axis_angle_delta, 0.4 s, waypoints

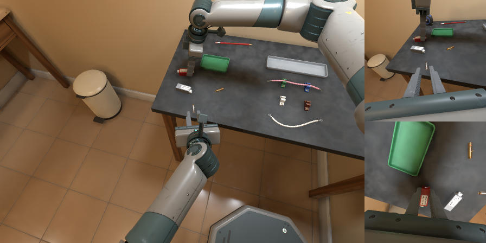R 539 -659 23, 17 4 -99, -24 97 0, 24. L 462 -437 41, 29 -78 -56, -94 -35 0, 25. Camera 367 -96 652, 18 -44 -88, -96 -28 -6

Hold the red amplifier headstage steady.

right position: 0.1 2.7 3.3; rotation: 0.00 0.00 1.00 17.2; gripper: 0.0
left position: 0.0 0.0 0.0; rotation: -0.87 -0.31 -0.38 0.1
